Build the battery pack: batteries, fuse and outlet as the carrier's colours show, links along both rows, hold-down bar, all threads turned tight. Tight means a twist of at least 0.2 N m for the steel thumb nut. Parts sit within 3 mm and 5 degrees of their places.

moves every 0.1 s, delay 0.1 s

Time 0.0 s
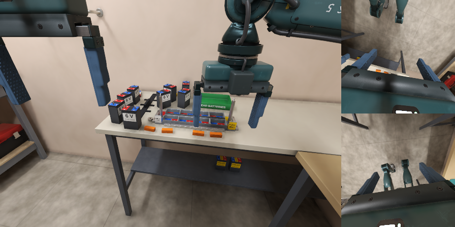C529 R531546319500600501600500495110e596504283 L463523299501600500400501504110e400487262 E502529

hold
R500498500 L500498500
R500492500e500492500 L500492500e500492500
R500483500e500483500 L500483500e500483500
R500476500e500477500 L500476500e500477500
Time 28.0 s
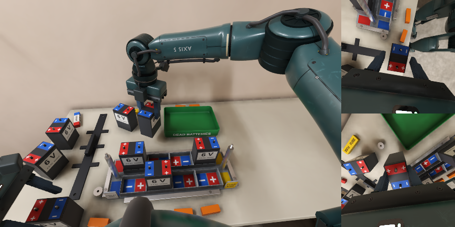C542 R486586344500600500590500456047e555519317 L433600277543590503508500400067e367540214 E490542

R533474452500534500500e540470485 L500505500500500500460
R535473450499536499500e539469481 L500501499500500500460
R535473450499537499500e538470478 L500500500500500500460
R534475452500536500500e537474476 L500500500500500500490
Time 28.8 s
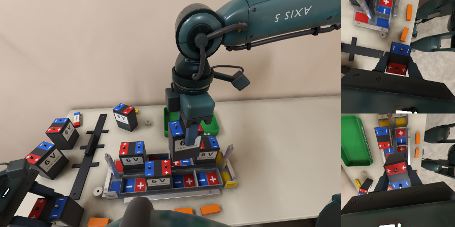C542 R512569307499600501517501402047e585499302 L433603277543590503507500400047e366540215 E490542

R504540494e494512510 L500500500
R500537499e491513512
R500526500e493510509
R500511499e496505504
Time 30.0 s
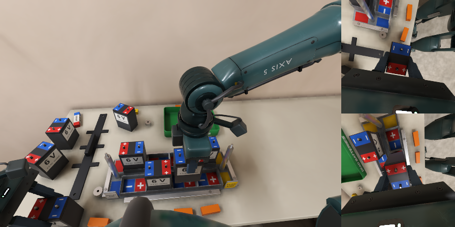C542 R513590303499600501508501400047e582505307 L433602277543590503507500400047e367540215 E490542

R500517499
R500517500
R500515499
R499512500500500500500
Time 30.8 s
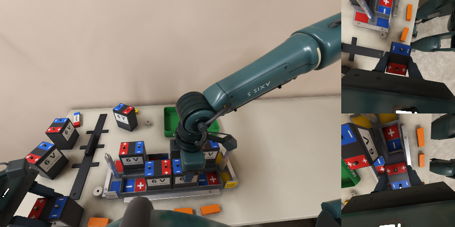C542 R512602303499600501508501400047e578511312 L433603277543590503507500400047e366540215 E490542

L500469499
R500500500 L501450501
R501496500 L501438501
R501486500 L504439503
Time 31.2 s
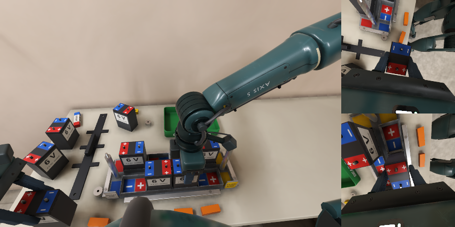C542 R512602303499600501508501400057e578511312 L433588277543590502508499400047e367540214 E490542

R501475500e508485491 L511448507
R499465505500501500500e509482489 L525464517
R499463513500503500510e509484489 L538477527
R496475529499506500500e504493495 L549485534500499500500
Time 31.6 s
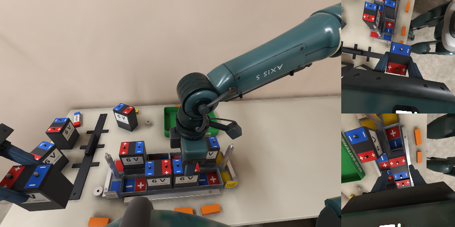C542 R512590304499600501507501400057e581507309 L440570282543590503507499400047e367532222 E490542

R493490544499510500500 L555486538
R491499555499512500500 L556487540
R490501560500514500500 L556487540
R490502562500514500500 L556486539
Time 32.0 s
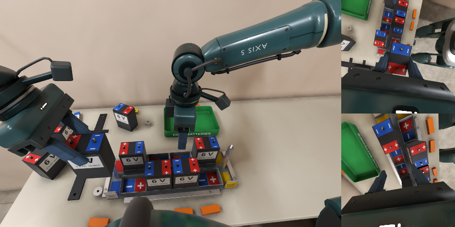C542 R509586323499600499493499400067e580506309 L462566297543590503508499400047e375514249 E490542

R490502564500514499500e475511512 L557485539e547477552
R490502564500514499500e471512512 L554487538501499499500e548482545
R490502563501514500500e468515511 L548491534e544489537
R490502559501513500500 L535508526e533500528
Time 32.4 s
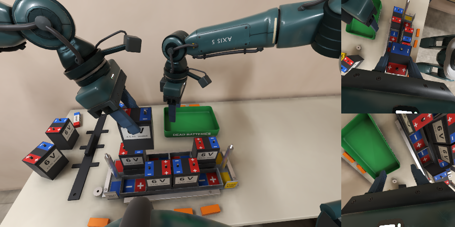C542 R506586350500600499472499404067e570512314 L485561312543590503509499400047e394504271 E490542

R491502554501512500500 L521528517e520510521
R492501542501510500500 L508546509e510517517
R494501529501507500500 L501552504e504520514
R497500515 L499544500e502518510
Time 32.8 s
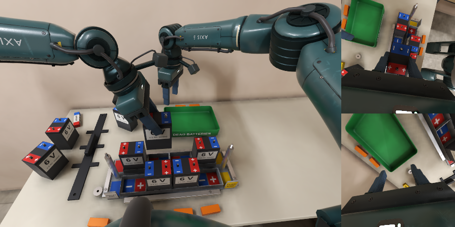C542 R503587370499600499457499410067e557519317 L494575318543590503509499400047e405507281 E490542

L499530500e502513507
L499514500e500506503
L499504500e500502501
Le499500499
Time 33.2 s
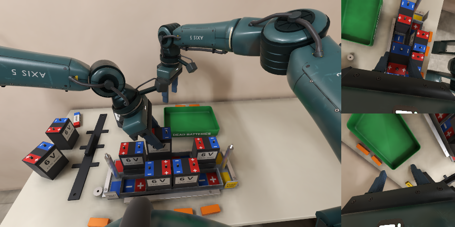C542 R502587372500600500456500410067e553521318 L494587318543590503509500400047e406513285 E490542

hold
hold
hold
L497505500501500499500
L495513500
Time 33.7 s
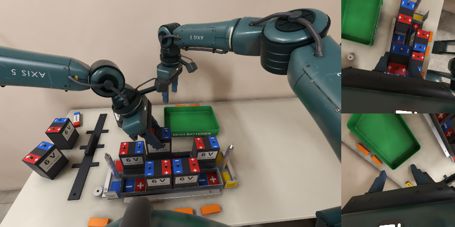C542 R502587372500600500456500410067e553521318 L493587318543590504509500400047e406513285 E490542

L495518499500500499500
L498517500500500499500
L500517500
L500517500
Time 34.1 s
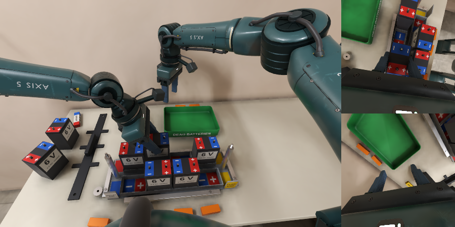C542 R502587372500600500456500410067e553521318 L492594318544590504509500400047e405516286 E490542

L499515499
L500515500
L501507500
L500500500
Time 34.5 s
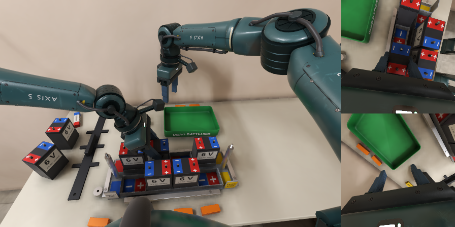C542 R502587372500600500456500410067e553521318 L492601318544590504509500400047e406520287 E490542

hold
hold
R491499499500500501500 L500501500500500500510
R483497498501500502500 L500500500500500499500
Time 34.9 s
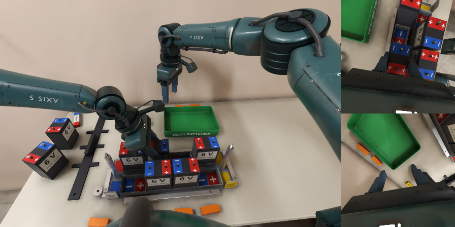C542 R502587372500600500456500410067e553521318 L492601318544590504509500400047e405520288 E490542

R478497497501500503500 L500499500
R478498496501500503500 L500496499e499494498
R478500496501500503500 L500486499
R478500496502500503500 L498474500500501501500
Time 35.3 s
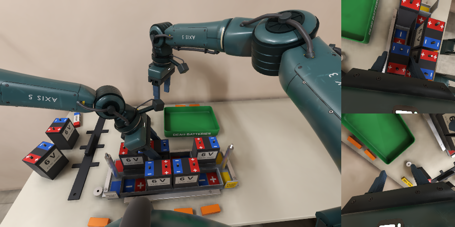C542 R493586371496600501456499410067e549522318 L492600318545589504509500400057e405520287 E490542

R477500496502500503500 L488460502500506502500
R476500496502500503500 L477455504500512503510
R469501495502501504500 L459465509501521506500
R460501494502501506500 L445482512501529508500
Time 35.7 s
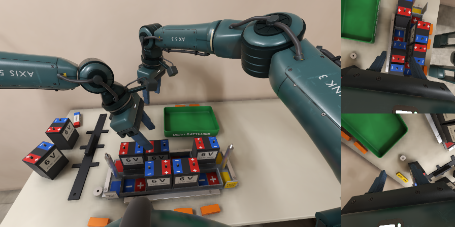C542 R483586370491600504456500410067e544522317 L485584319542591499497501400066e401515283 E490542

R450501493503500507500 L437497514502533509500e486509492
R445501492504500508500 L435504515503533509500e489507493
R453501492503500507500 L434507515504534509500e491505494
R467500495502500505500 L434508516505534509500
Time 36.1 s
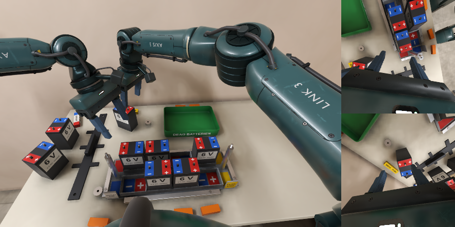C542 R463586366481598509456500410067e532525315 L459582325527595487453501412067e394518279 E490542

R484501498 L435508518507534508500
R495501499501500501500 L434508519508534508500
L434508519508534507500
R501499501 L435508519509534506500e488506489
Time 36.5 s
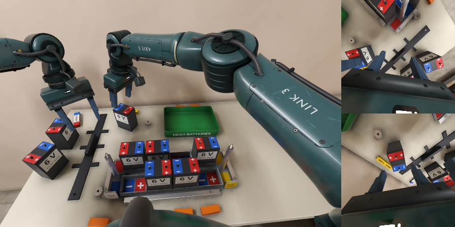C542 R456587365478597510456500410067e527527313 L432585332510599488416502445067e390521275 E490542

L439507518509532504500e488505488
L445506517509529503500e489505489
L457504514507523502500
L471503509505516501500
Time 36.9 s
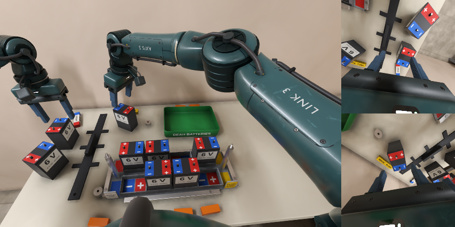C542 R456586366478597510456500410067e527527313 L410587339502600496402501481067e384524271 E490542

L486502505503508501500
hold
hold
hold
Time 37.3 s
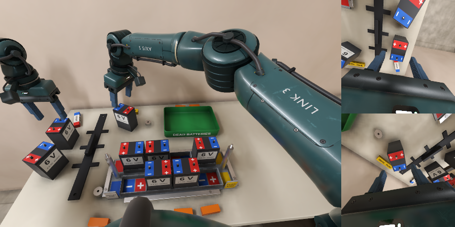C542 R456586366478597510456500410067e527527313 L402589341501600500400501496067e383525269 E490542

L500510499
L499520499499500501500
L499527499
L500528500
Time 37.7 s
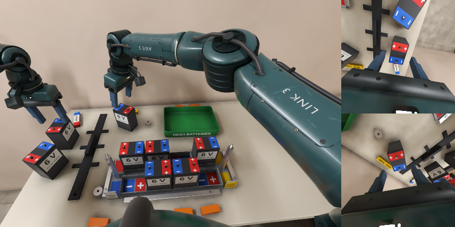C542 R456586366478597510456500410067e527527313 L402594341500600500400500496067e383527269 E490542

L500525500
L500520500500500500460
L500512500500500500460
L500505500500500500460
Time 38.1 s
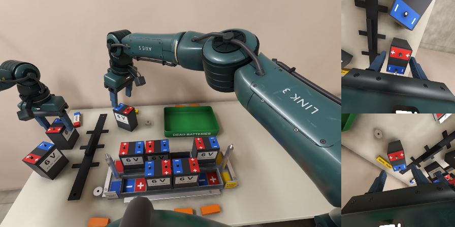C542 R456586366478597510456500410067e527527313 L402603341500600499400500496059e383531271 E490542

L500500500500500500460
L500500500500500500460
L500500500500500500490
L500500500500500500490
L500500500500500500490
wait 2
R499510499 L500487500
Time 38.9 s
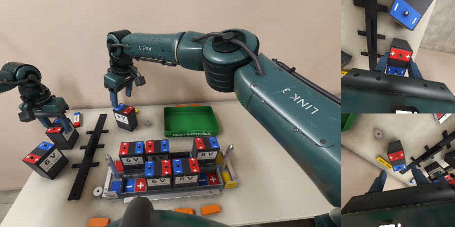C542 R456586366478597510456500410067e527527313 L402604341500600499400500496047e383532271 E490542

R499520498500499500500 L500472500
R500527497 L500453501
R501527498 L502442499501499500500e500477494
R500525499 L508445495501495500500e501475494
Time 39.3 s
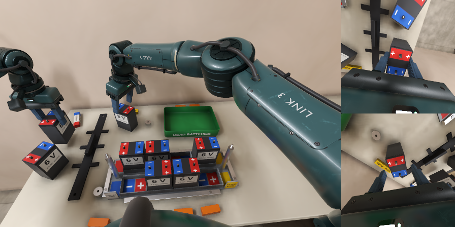C542 R456595365478597510457500410067e527530313 L402592341500600499400500496047e383528269 E490542

R500520499500500500460 L517456490500489500500e501478493
R500511500501500500460 L530471482500481500500
R500505500500500500460 L542479475500473500500
R500501500500500500460 L549484469500468500500
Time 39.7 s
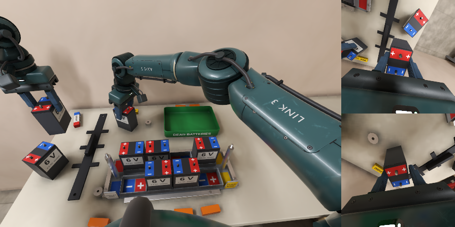C542 R456602365478597510457500410052e526535314 L411576335500600500403500476047e383519267 E490542

R500500500500500500460 L553484468500465500500
R500500500500500500490 L555485467500464500500e507481499
R501500500500500500490 L555485467500463500500e511479502
R501500500500500500490 L555485467500463499500e514479505
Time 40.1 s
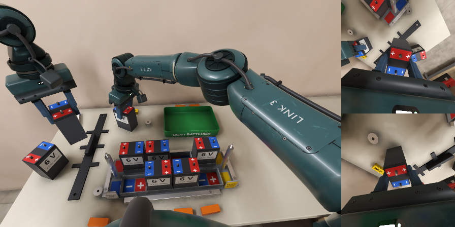C542 R456602365479597510457500410047e526535314 L433570322500600500426500432047e384513265 E490542

L555484468500464499500e518476507
L555484468500464500500e523473508
L555484468500464500500e528471509
L551487470500466500500e530472508
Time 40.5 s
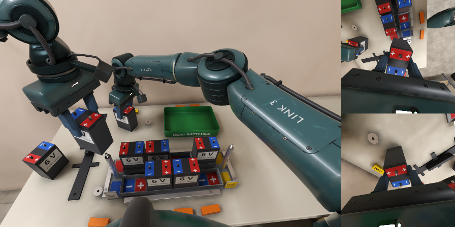C542 R456602365479597511457500410047e526535314 L456564309500600500470500405047e391503268 E490542

L545493473500470500500e530475507
L531513482500480500500e523488510
R500500500 L518533491500489499500e514502514
L507547498500495499500e508512517
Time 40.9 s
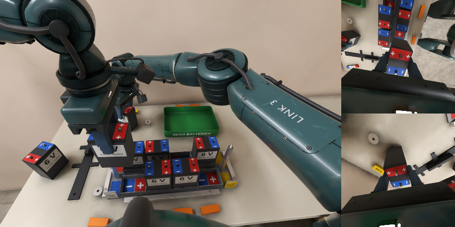C542 R456602365479597511457500410047e526535314 L471566299500600500505500400047e403494271 E490542

L502549500e507516518
L500540500e506515515
L500527500e504511510
L500513500e503506505
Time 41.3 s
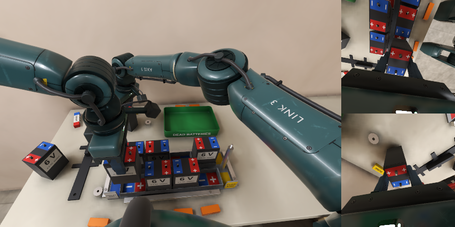C542 R456602365479597510457500410047e526535314 L473585299501600500508500400047e406500278 E490542

Le501501501
hold
hold
L503506501
L505513502
